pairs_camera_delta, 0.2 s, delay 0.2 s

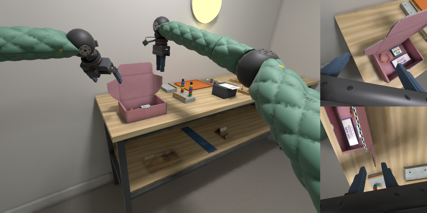R 1 -208 853, -4 91 41, -47 -38 80, 36. L -238 -121 699, 12 43 90, 98 7 -16, 110. Base. Head -8 24. Camera 387, 0 -91 -42

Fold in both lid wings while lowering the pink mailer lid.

R: position x=+2 y=+38 z=+19 rotation rx=-0.1 ry=+0.5 rz=+0.2 | L: position x=+7 y=+20 z=+46 rotation rx=+0.0 ry=-0.2 rz=+0.4 grip=-7 | base forward=+0 left=+0 turn_left=+0.0
